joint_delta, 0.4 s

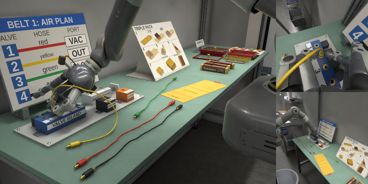R joints 1 51 -6 96 64 60 -63, 711 145 63, 28 70 -65, 93 -37 1, 17, tips 0 -22 157, 30 102 174, 0 18 159, -30 97 175. Torso joints 803. Camera 13 598 406, 58 -75 -34, -79 -61 1

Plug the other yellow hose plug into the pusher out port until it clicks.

R506483497513490507501505t500498501i500519486m500503500r500526484
